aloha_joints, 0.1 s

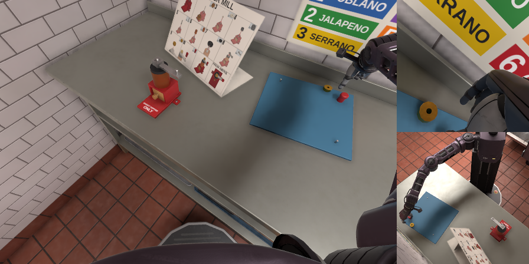R joints 88 53 -107 40 80 -46 41, 603 -534 67, 0 0 -100, 74 -67 0, 26, tips 13 13 104, 13 66 105, 5 37 62, -8 34 55, -18 33 50. Torso joints 666. Base. Head -2 57. Camera 121 -6 514, 54 -2 -84, -4 -100 0
[1.530, 0.917, -1.864, 0.707, 1.391, -0.803, 0.712, 0.32, 0.013, 0.013, 0.104, 0.013, 0.066, 0.105, 0.005, 0.037, 0.062, -0.008, 0.034, 0.055, -0.018, 0.033, 0.050, 0.666, 0.000, 0.000, 0.000, -0.036, 0.995]

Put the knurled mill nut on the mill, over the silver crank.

[1.528, 0.913, -1.863, 0.701, 1.392, -0.802, 0.711, 0.32, 0.013, 0.013, 0.104, 0.013, 0.066, 0.105, 0.005, 0.037, 0.063, -0.008, 0.034, 0.055, -0.018, 0.033, 0.050, 0.666, 0.000, 0.000, 0.000, -0.037, 0.994]
